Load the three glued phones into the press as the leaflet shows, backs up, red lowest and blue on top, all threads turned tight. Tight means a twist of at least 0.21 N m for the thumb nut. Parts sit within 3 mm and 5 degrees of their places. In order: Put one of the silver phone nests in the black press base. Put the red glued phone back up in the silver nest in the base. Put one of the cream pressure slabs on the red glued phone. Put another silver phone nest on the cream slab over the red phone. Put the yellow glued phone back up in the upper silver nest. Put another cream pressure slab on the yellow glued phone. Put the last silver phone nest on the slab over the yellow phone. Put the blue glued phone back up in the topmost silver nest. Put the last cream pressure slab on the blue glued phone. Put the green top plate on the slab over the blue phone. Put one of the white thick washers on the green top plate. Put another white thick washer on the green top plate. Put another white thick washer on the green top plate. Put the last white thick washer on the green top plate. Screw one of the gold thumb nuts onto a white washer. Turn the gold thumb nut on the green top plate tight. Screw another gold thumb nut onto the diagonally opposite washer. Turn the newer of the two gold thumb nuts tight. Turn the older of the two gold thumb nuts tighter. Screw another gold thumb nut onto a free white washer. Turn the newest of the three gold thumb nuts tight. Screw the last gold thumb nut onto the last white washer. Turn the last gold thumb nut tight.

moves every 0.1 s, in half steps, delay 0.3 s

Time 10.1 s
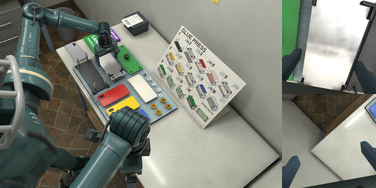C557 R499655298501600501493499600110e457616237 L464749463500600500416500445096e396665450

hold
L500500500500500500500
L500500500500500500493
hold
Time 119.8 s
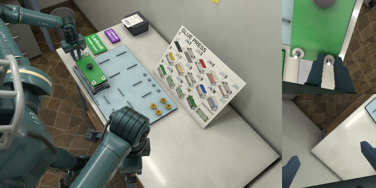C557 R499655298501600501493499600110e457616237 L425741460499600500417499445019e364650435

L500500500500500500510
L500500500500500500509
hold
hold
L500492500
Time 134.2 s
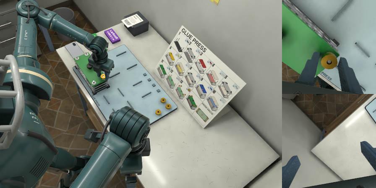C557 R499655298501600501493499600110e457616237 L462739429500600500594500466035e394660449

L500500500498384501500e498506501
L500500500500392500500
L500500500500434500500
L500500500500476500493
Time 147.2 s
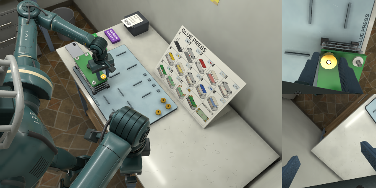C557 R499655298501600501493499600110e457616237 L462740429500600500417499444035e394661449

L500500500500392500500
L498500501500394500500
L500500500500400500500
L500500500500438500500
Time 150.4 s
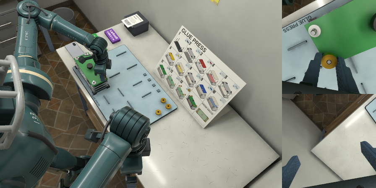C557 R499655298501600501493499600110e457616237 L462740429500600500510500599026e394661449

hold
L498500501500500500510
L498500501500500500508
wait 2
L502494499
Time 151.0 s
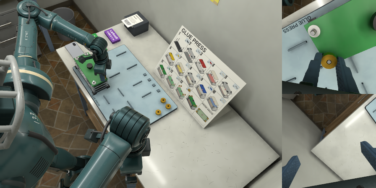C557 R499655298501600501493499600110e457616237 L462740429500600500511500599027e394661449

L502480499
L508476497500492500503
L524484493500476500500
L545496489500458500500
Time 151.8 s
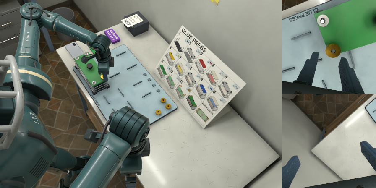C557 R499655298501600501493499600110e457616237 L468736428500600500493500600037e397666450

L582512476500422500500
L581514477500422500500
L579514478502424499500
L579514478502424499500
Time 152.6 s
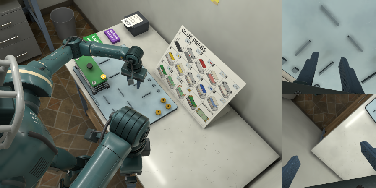C557 R499655298501600501493499600110e457616237 L503741418500600501406500533037e433702441

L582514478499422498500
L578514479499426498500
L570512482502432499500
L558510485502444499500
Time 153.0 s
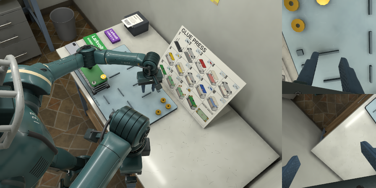C557 R499655298501600501493499600110e457616237 L521744414500600501403500475037e449704430

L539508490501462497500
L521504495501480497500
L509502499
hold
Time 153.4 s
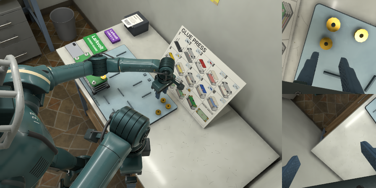C557 R499655298501600501493499600110e457616237 L536747409500600501427500431037e462703418

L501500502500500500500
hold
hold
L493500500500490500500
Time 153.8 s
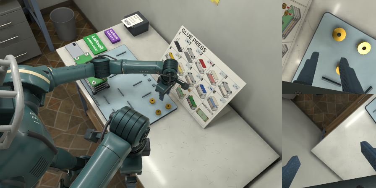C557 R499655298501600501493499600110e457616237 L539747409501600501434501425037e465702416

L484500498500476500500
L472500497500458500500
L459500496500440500500e467532522
L450500498500424500500
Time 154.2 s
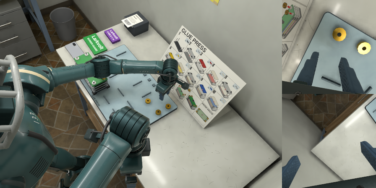C557 R499655298501600501493499600110e457616237 L538747409500600501436501423037e464702416

L445500496500414500500e456520535
L447500497500418500500e459500542
L454500497498430501500e465492538
L469500497498450501500e476490528
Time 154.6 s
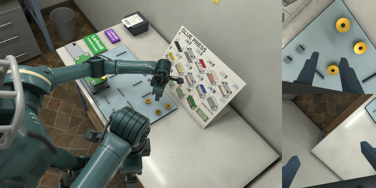C557 R499656298501600501493499600110e457616237 L530747408501600501474501404037e458708421

L481500496498468501500e487492516
L492500498498484501500
hold
L500502500500500500500
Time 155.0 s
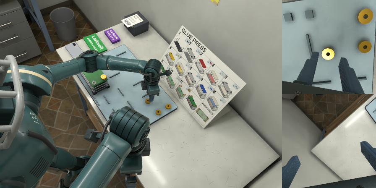C557 R499655298501600501493499600110e457616237 L520747407501600501525501403037e450708429

hold
hold
hold
L500508500
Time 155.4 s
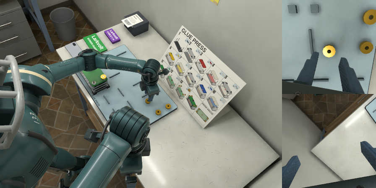C557 R499655298501600501493499600110e457616237 L519747407501600500532500405037e449707430

L500518500
L500528500
L500534500
L500530500
L500522500
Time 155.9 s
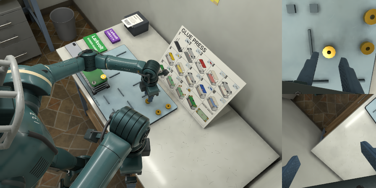C557 R499655298501600501493499600110e457616237 L519749407501600500532500405037e448708429

L500516500
L500514500500500500493
L500508500
L500504500500500500493
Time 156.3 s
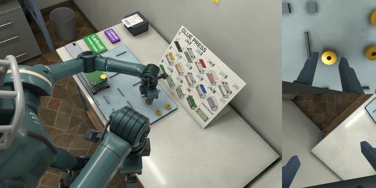C557 R499655298501600501493499600110e457616237 L519755407501600500532500405037e448710429

L500500500500500500493
L500500500500500500493
hold
L500498500500500500493
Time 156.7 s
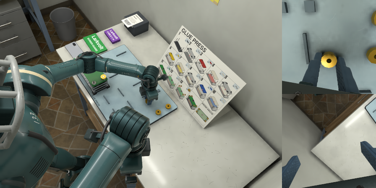C557 R499655298501600501493499600110e457616237 L519757407501600500532500405027e447710429

L500486500500500500504
L497472502500498500500
L487454509500488500500
L472444516500474500500
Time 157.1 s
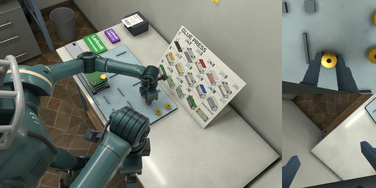C557 R499655298501600501493499600110e457616237 L519757407500600500532500405026e448710429

L450452529500456500500e460474541
L432470539498442501500e440472550
L424476544498434501500
L424476544499432503500
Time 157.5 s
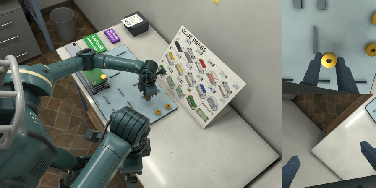C557 R499655298501600501493499600110e457616237 L516748409501600501541500409026e446708432

L422476545501432502500
L422476545500432500500
L424476544498434501500
L424476544498432501500
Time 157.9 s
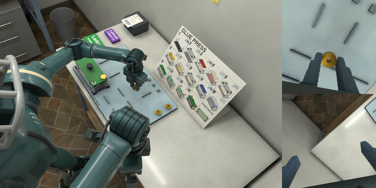C557 R499655298501600501493499600110e457616237 L500742418501600500578500438026e430702442

L424476544499432503500
L423476543499432503500
L423476543500432500500e423356489
L422474545500432500500
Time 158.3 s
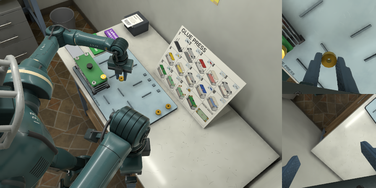C557 R499655298500600501493499600110e457616237 L483737428501600500599499485026e411688450

L423474547500432500500
L424476544500434500500
L424476544500434500500
L424474544499432503500
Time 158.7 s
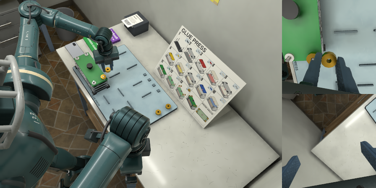C557 R499655298500600501493499600110e457616237 L466732437500600500593500536026e394658448

L424474544499432503500
L425476546501434502500
L423476547500434500500
L425478543500434500500e458474459
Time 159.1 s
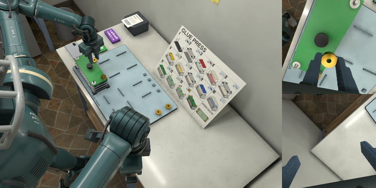C557 R499655298501600501493499600110e457616237 L449726447500600500563501578026e380642439

L435498536501444502500e471486471
L450518529501456502500e488492486
L472528516500476500500e508490497
L490528507500492500500
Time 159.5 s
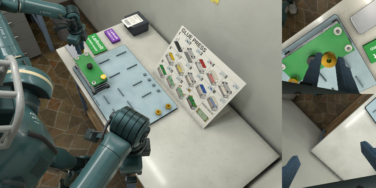C557 R499655298501600501493499600110e457616237 L432721457500600500516500599026e370634429

L498518501
hold
L499500498500500500500
L500500500
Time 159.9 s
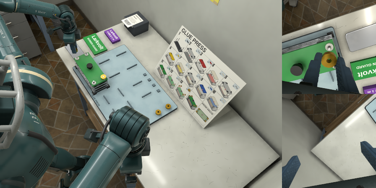C557 R499655298501600501493499600110e457616237 L425726461500600500495500600026e370632427

hold
hold
hold
L500510500500492500500
L500522500500484500500
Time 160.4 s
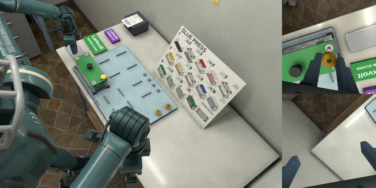C557 R499655298501600501493499600110e457616237 L425727461500600500495500600026e370632428

L500530500500478500500
L500534500500476500500
L500528500500484500500
L500520500500494500500
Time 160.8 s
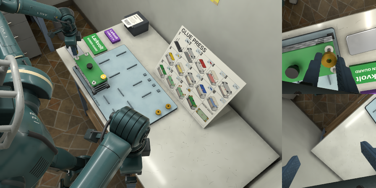C557 R499655298501600501493499600110e457616237 L425730461500600500487500599026e372632429

L500518500
L500516500500508500500
L500508500500548500500
L500502500500592500500e476524504
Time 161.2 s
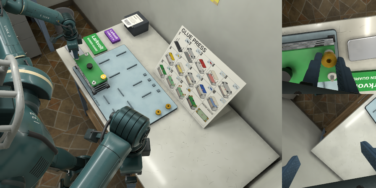C557 R499655298501600501493499600110e457616237 L425736461500600499477500597026e375633431

L500500500500612500500
L500500500500618500500
L500500500500618500500
L500500500500618500500e478526503
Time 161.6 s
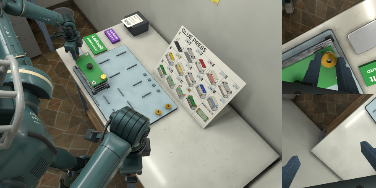C557 R499656298501600501493499600110e457616237 L425738461499600500523501597026e373636432

L500500500500614500500
L500500500500616500500
L500500500500616500500
L500500500500616500500e484522501
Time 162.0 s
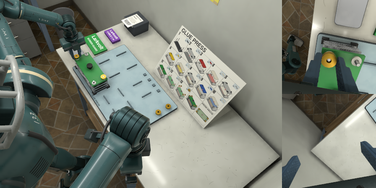C557 R499655298501600501493499600110e457616237 L425738461499600500590501543026e369642433

L500500500500618500500
L500500500500618500500
L500500500500614500500
L500500500500618500500e489518502
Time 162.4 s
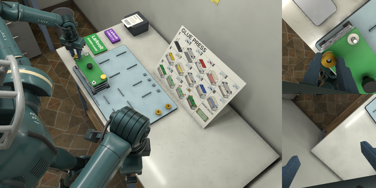C557 R499655298501600501493499600110e457616237 L425738461499600500590501457026e366646433

L500500500500618500500
L500500500500616500500
L500500500500616500500e493516500
L500500500500618500500
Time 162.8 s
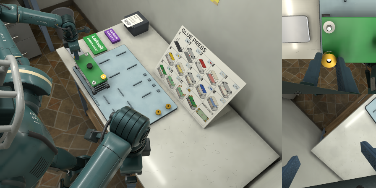C557 R499655298501600501493499600110e457616237 L425738461500600500524500403026e364649434

L500500500500616500500
L500500500500616500500e494514502
L500500500500618500500
L500500500500618500500
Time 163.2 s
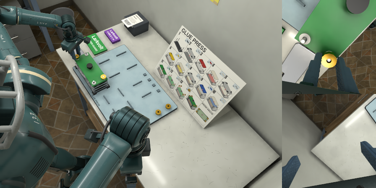C557 R499655298501600501493499600110e457616237 L425738460500600500441500419026e362652434

L500500500500618500500e496512501
L500500500500618500500
L500500500500618500500
L500500500500608500500e496510501
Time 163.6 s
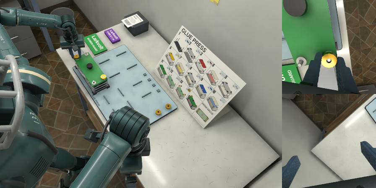C557 R499655298501600501493499600110e457616237 L425738460500600500400500495026e361655434

L500500500500568500500
L500500500500524500500
hold
hold
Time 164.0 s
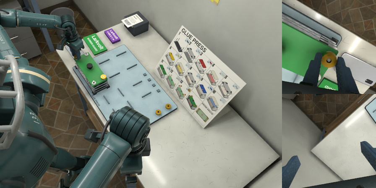C557 R499655298501600501493499600110e457616237 L425738460500600500428500569026e360657434

L500500500500500500510
L500500500500500500509
hold
hold
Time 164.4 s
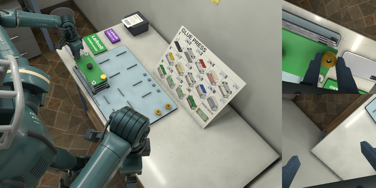C557 R499655298501600501493499600110e457616237 L425738460500600500431500573026e360657434

L500500500500492500500
L498504501500452500500
L501508502500410500500e507496503
L501506502500392500500e503494501
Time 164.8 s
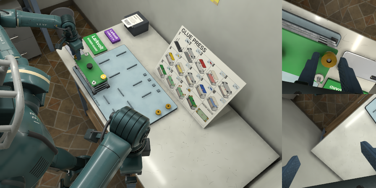C557 R499655298501600501493499600110e457616237 L425738460500600500430500571035e360657434

L500502500500390500500
L500498500500386500500e502492499
L500498500500388500500
L500500500500388500500
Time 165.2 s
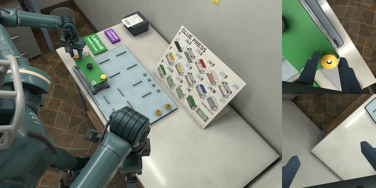C557 R499655298501600501493499600110e457616237 L425739461500600500401500514035e361656434

L500502500500386500500e504490499
L500500500500386500500
L500500500500388500500
L500500500500388500500e504490499
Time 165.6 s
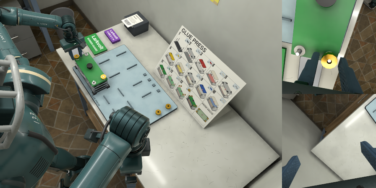C557 R499655298501600501493499600110e457616237 L425739461500600500424499435035e362654434

L500500500500388500500
L500500500500388500500e504490499
L500500500500388500500
L500500500500388500500
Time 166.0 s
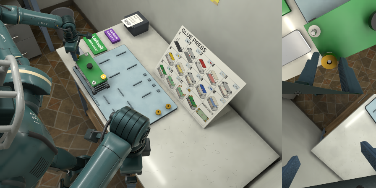C557 R499655298501600501493499600110e457616237 L425739461500600500499500400035e363651434

L500500500500388500500e506488498
L500500500500386500500
L500500500500386500500
L500500500500386500500e509486499
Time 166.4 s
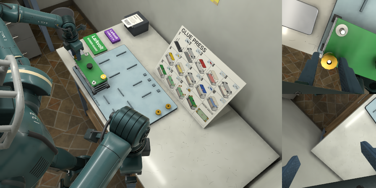C557 R499655298501600501493499600110e457616237 L425739461500600500575500434035e365648434

L499500498500388500500
L500500500500388500500
L500500500500388500500e514484500
L500500500500386500500
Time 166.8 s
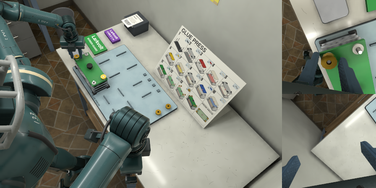C557 R499655298501600501493499600110e457616237 L425739461500600500599500513035e366645434

L500500500500386500500
L502500499500386500500e516482499
L500500500500394500500
L500500500500436500500
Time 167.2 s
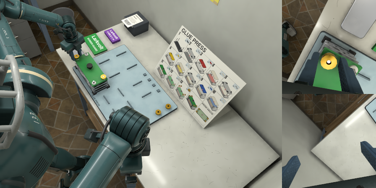C557 R499655298501600501493499600110e457616237 L425739461500600500555500583035e369641433

L500500500500478500493
hold
L500500500500500500493
hold
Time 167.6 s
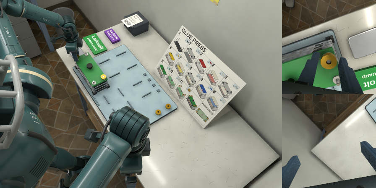C557 R499655298501600501493499600110e457616237 L425739461499600500497500600034e373637433

L500500500500508500493
L500500500500550500500
L500500500500594500493e482522502
L500500500500612500504
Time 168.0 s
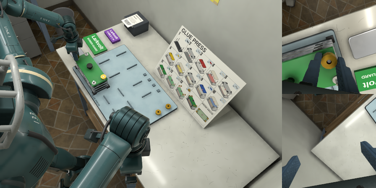C557 R499655298501600501493499600110e457616237 L425739461500600500497500600027e373637433

L500500500500616500500
L498500501500616500500e482522502
L500500500500618500500
L500500500500618500500
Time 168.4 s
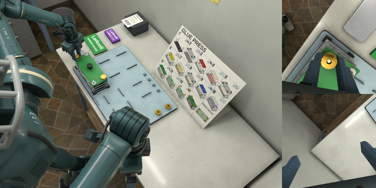C557 R499655298501600501493499600110e457616237 L425739460500600500561500579026e370641433

L500500500500616500500e487520502
L501500502500616500500
L501500502500616500500
L501500502500618500500
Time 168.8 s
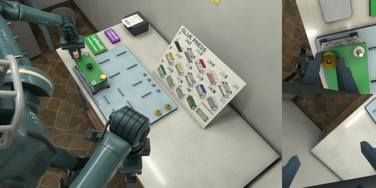C557 R499655298501600501493499600110e457616237 L425739460500600500600500502026e367645434

L501500502500618500500e488516501
L501500502502618499500
L501500502502616499500
L501500502500616500500e491514501
